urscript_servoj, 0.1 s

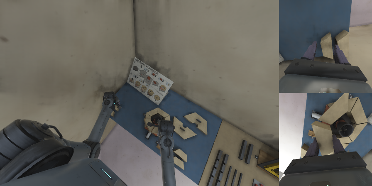R joints -2 2 -34 97 5 -94 89, 355 -43 196, 0 0 -100, 86 50 0, 45. L joints -8 -8 26 89 15 -79 30, 325 381 102, 0 -1 -100, -95 32 0, 57. Torso joints 727. Base. Camera 209 35 1018, 34 24 -91, 58 -81 0
servoj([-0.0406, 0.0379, -0.5993, 1.6966, 0.0828, -1.6411, 1.5615]) # right
rq_move(134) # right
servoj([-0.1358, -0.1321, 0.4510, 1.5558, 0.2563, -1.3720, 0.5290]) # left
rq_move(101) # left
set_torso([0.727])
set_base([0.000, 0.000, 0.0000])

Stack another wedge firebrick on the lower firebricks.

servoj([-0.0403, 0.0379, -0.5989, 1.6980, 0.0826, -1.6428, 1.5612]) # right
rq_move(166) # right
servoj([-0.0839, -0.1352, 0.5255, 1.4960, 0.3420, -1.3456, 0.6223]) # left
set_base([0.000, 0.000, -0.0002])
